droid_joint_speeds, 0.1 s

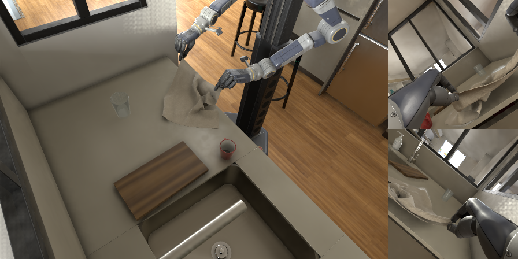R joints -9 -35 -4 112 -8 -8 6, 380 -116 1046, 51 11 -85, 83 18 52, 0, tips 15 39 125, 17 52 126, 6 45 63, -10 43 56, -22 42 51. L joints -16 -39 -2 96 18 34 -17, 362 138 1039, 78 -10 -61, -61 9 -79, 0, tips 14 -40 126, 16 -52 126, 7 -45 63, -10 -42 56, -22 -41 51. Torso joints 825. Camera 911 728 1795, -36 -49 -79, -82 57 2

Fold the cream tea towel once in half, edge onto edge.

[-0.02, 0.18, -0.02, 0.40, 0.04, -0.80, -0.01, 1.00, 0.000, 0.000, 0.000, 0.000, 0.000, 0.000, 0.000, 0.000, 0.000, 0.000, 0.000, 0.000, 0.000, 0.000, 0.000, 0.66, -0.04, -0.15, 0.96, 0.18, -1.72, -0.42, 0.99, 0.000, 0.000, 0.000, 0.000, 0.000, 0.000, 0.000, 0.000, 0.000, 0.000, 0.000, 0.000, 0.000, 0.000, 0.000, 0.000]
